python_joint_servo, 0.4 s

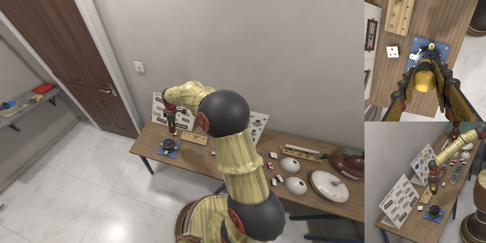R joints -29 17 22 85 1 55 -66, 560 302 278, -1 0 -100, -100 -9 1, 31. Torso joints 271. Base. Camera 54 201 958, 64 4 -77, 7 -100 0
arm.servo_j([-0.513, 0.305, 0.391, 1.483, 0.010, 0.965, -1.156])
arm.gripper.move(0.031)
torso.move(0.271)
base.move(0.000, 0.000, 0.000)

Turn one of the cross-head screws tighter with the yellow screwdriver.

arm.servo_j([-0.498, 0.345, 0.393, 1.448, -0.001, 0.955, -1.747])
arm.gripper.move(0.022)
